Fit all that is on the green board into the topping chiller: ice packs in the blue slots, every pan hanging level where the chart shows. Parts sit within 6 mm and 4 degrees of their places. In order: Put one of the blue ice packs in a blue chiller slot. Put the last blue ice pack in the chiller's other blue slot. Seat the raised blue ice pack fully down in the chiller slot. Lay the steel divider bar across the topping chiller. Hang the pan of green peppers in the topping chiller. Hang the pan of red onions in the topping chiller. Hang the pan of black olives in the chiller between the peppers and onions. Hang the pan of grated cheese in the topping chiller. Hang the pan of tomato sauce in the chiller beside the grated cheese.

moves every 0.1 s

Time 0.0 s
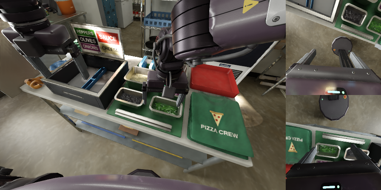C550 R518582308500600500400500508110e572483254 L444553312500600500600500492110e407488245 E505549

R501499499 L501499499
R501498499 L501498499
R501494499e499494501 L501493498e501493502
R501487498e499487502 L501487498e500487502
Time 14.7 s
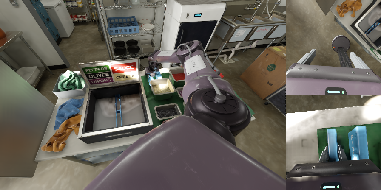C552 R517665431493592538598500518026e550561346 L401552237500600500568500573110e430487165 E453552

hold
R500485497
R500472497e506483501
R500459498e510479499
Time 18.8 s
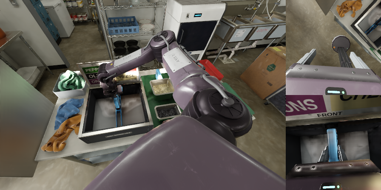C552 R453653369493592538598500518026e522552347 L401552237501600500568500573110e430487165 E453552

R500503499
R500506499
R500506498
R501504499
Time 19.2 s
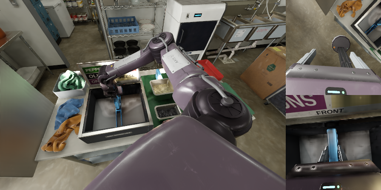C552 R452656369493592538598500518026e521553347 L401552237501600500568500573110e430487165 E453552

R501504499
R501504499e494501498
R501506498
R501509498
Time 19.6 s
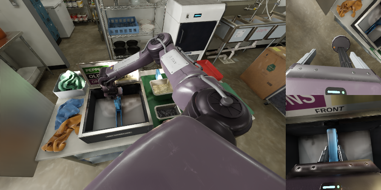C552 R452658369493591540598500518026e520554347 L401552237500600500568500573110e430488166 E453552

hold
hold
hold
hold
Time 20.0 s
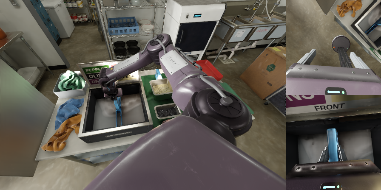C552 R452659369493591540598500518026e519555347 L401552237501600500568500573110e429487167 E453552

R501497502
R501490502
R501488501
R502490498
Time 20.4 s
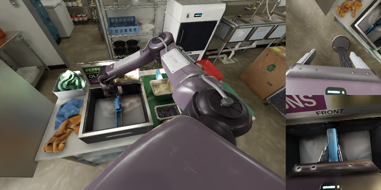C552 R453656369493592538598500518026e521553346 L401552237501600500568500573110e430487165 E453552

hold
hold
hold
hold
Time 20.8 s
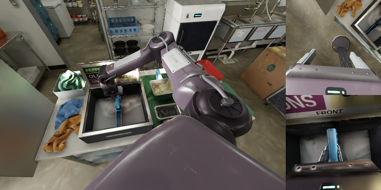C552 R453656369493592538598500518026e521553347 L401552237500600500568500573110e430487165 E453552

hold
hold
hold
R500498498
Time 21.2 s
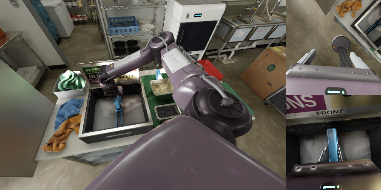C552 R453656369493592538598500518026e521553347 L401552237501600500568500573110e430487165 E453552

hold
hold
R501499499
hold
R501500499
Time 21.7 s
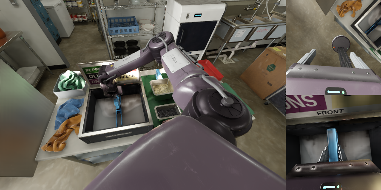C552 R452656369493592538598500518026e521553347 L401552237501600500568500573110e430487165 E453552

R502503499
R502505499
R502507499
R502511499
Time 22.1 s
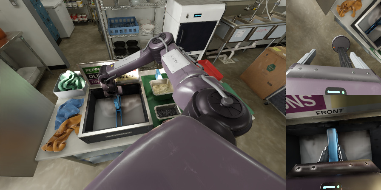C552 R452657369493592537598500518026e521553347 L401552237500600500568500573110e430487166 E453552

R502514498
R500507499
hold
hold
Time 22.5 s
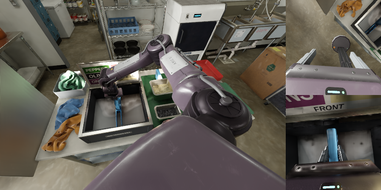C552 R452659370493591541598500518026e519555347 L401552237500600500568499573110e429488166 E453552

R501504500497500499500
hold
hold
R501497500
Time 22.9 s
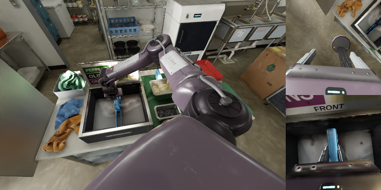C552 R452659370493591540598500518026e519555347 L401552237501600500568500573110e429487166 E453552

R502490500
R502487500
R502490499
R502494498
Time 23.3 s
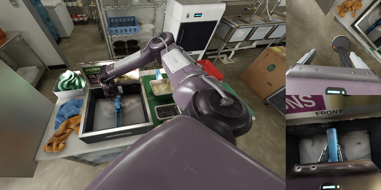C552 R453656369494592538598500518026e522553346 L401552236500600500568500573110e430487165 E453552

hold
hold
hold
R501499499
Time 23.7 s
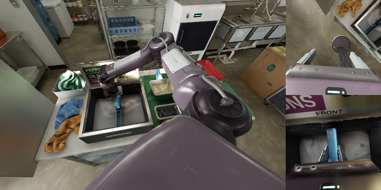C552 R453656369494592538598500518026e521553347 L401552237501600500568500573110e430487165 E453552

R501499498
R501501498
R501503498
R501504499
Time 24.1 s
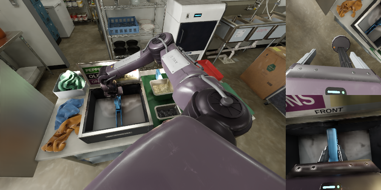C552 R453657369494592538598500518026e521554347 L401552237500600500568500573110e430487165 E453552

R501505499
R501506499
R500507499501500501500
hold
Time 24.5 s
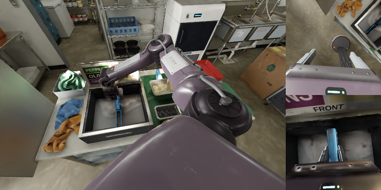C552 R452660369493591541598500517026e520555347 L401552237500600500568500573110e430488165 E453552

hold
hold
hold
R502511499496499499500
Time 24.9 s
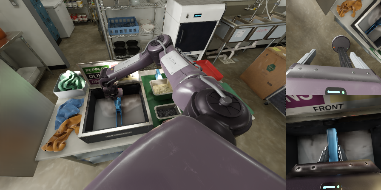C552 R452660369493591540598500518026e520556347 L401552237501600500568500573110e430487166 E453552

R502517499495499499500e494507498
R503518500e494506498
R502518501496500500518
R502519502
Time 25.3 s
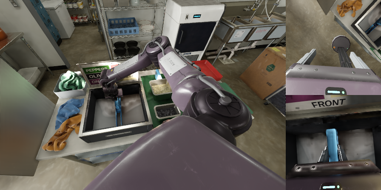C552 R451662371493592538598500518026e518557349 L400553237500600500568499573110e428488168 E453552

R502520502
hold
R503517501498500500500
R501505501
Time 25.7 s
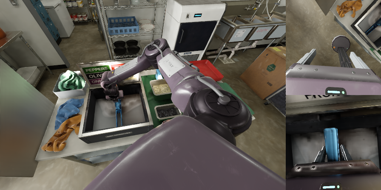C552 R453668369494593536598500518044e518559345 L401553237501600500568500573110e430487165 E453552

hold
hold
hold
hold
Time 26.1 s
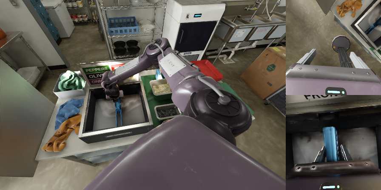C552 R453667369493593536598500518044e519558347 L401552237500600500568500573110e430488165 E453552

hold
hold
hold
hold
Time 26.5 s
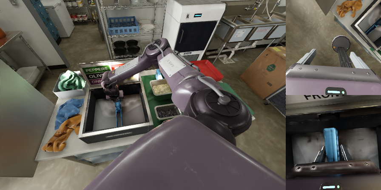C552 R453667369493593536598500518044e519558346 L401553237501600500568500573110e430487165 E453552

R502498498
R502498498
hold
hold
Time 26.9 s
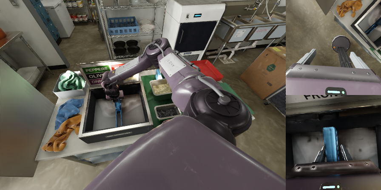C552 R453667369493593536598500518044e519558346 L401552237500600500568500573110e430488165 E453552

hold
hold
R501486499
R504472499
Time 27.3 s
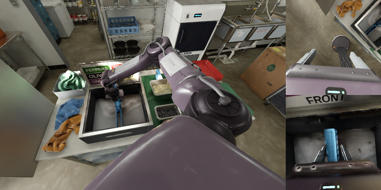C552 R453663369493593536598500518044e520557346 L401552237501600500568500573110e430488165 E453552

R513464500
R525463502500500500510
R537471505
R549482507
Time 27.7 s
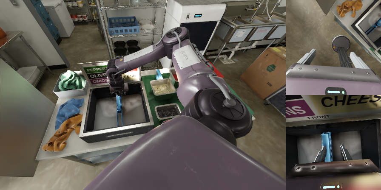C552 R463650370492593536598501518044e534550349 L401553237501600500568499573110e431488165 E453552

R554487506
R553489506e547495495
R551493506e546497491
R549495506501500499500
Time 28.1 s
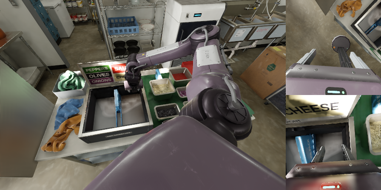C552 R488645373493593536598501518054e556547345 L401552237500600500568500573110e429487165 E453552

R549497506
R549498507
R549499511
R549500516
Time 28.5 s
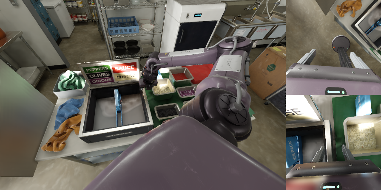C552 R510644378493593537598500518054e579552335 L401552237501600500568500573110e430487166 E453552

R545501523501501500500
R540502529
R533503536
R526504541
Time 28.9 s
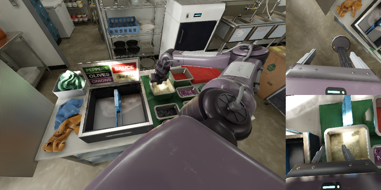C552 R526646393493593537598500518054e588555327 L401552237500600500568500573110e429487166 E453552

R519505544
R515505546
R512504547
R511504547
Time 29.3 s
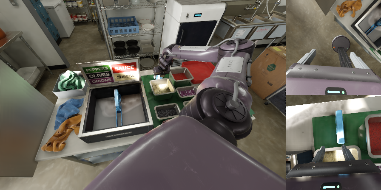C552 R533649414493593537598500518054e581553333 L401552237500600500568500573110e429487165 E453552

R509505545
R508506542
R507506534
R505505524501501500500
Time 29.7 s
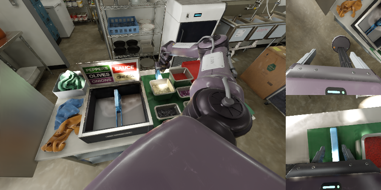C552 R536652432493593537598500518054e567553342 L401552237500600500568500573110e430487165 E453552

R503502511
hold
R501497498
R501498498501500500500
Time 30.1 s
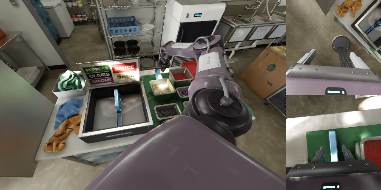C552 R537652434494592538599500517054e563554343 L401552236500600500568500573110e429487165 E453552

hold
R499499499
R499500499
R499507501500499500500
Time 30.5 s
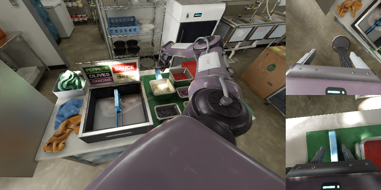C552 R537653434493592538599500517054e563554343 L401552237500600500568500573110e429487165 E453552

R499515503501499500500
R499519501
R499519499
R500516498
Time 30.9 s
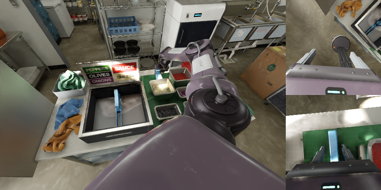C552 R536662435493592539598500518054e558559344 L401552237500600500568500573110e430487165 E453552

R501511498500500500460
R500505498500499500460
R500502498500500500460
hold
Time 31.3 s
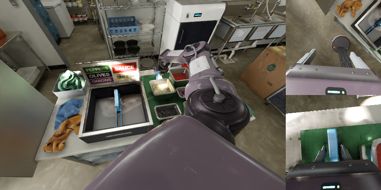C552 R536665435493592538598500518037e556561345 L401552237500600500568500573110e430487165 E453552

R500499498501500500460
R500498498501500500470
R500499498500500500500
hold
hold
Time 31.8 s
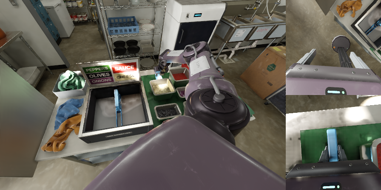C552 R536665435493592539598500518026e557561345 L401552237500600500568500573110e429487165 E453552

hold
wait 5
R499486498
R499472498
R500458498
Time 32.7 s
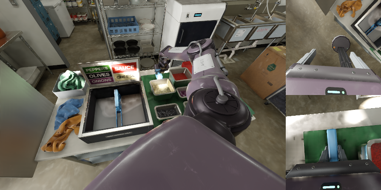C552 R536658435493592538598500518026e559558344 L401552236500600500568500573110e430487165 E453552

R500448496
R498446488
R494452478
R490467464
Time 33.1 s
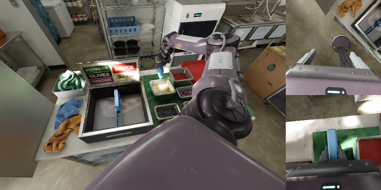C552 R534637429493592539598500518026e571551339 L401552236500600500568500573110e429487165 E453552

R488482452
R486490447
R485494447
R484495447
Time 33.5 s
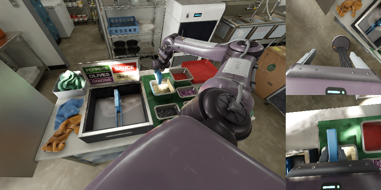C552 R528633406493592539598499518026e585553330 L401552237500600500568500573110e429487165 E453552

R482495447
R479495448
R476495450
R471495452
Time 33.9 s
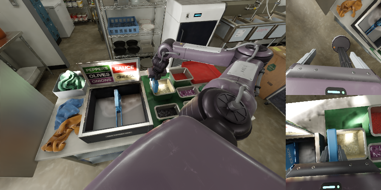C552 R520632387493592539598500518026e589554326 L401552237500600500568500573110e429487166 E453552

R468496454
R465497457
R462498459
R459499462e460487528 Le499499502
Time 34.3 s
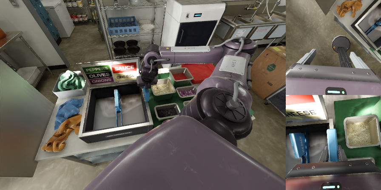C552 R502631366493592539598500518026e581552334 L401552237500600500568500573110e429487166 E453552

R458499464e451485530
R458497466e446484526
R458499464e440483522
R457498465e433476516
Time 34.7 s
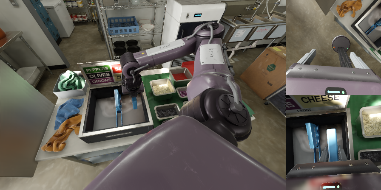C552 R484631352493592539598500518026e558545345 L401552237500600500568500573110e430487165 E453552

R458499464e430475509
R458498465e429475500
R458501466e430476492
R463512469e436488488
